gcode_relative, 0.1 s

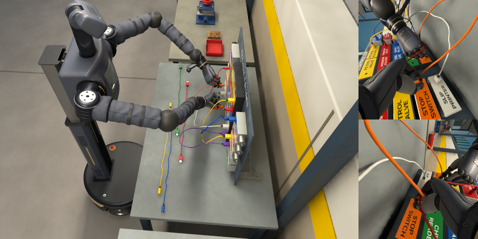R 672 81 75, 82 -7 -57, 9 100 0, 1, tips 13 35 125, 16 58 126, 6 45 62, -10 43 56, -22 42 51. L 681 192 141, 82 -7 -57, 8 100 0, 2, tips 15 -35 125, 16 -59 126, 7 -45 64, -10 -43 57, -22 -42 52. Base. Camera 435 -960 1260, 0 62 -78, 100 -1 0

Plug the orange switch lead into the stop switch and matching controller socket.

T1 G91 G1 X0.8 Y0.2 Z0.3 A-0.2 B-0.6 C-1.0 S0.0
T1 M100 (thumb) 1.2 3.3 -1.7
T1 M100 (index) 0.8 -2.5 -1.1
T2 G91 G1 X1.1 Y0.1 Z-0.1 A0.0 B0.0 C0.2 S0.0
T2 M100 (thumb) 0.5 -1.7 -0.1
T2 M100 (index) 0.3 1.6 0.1
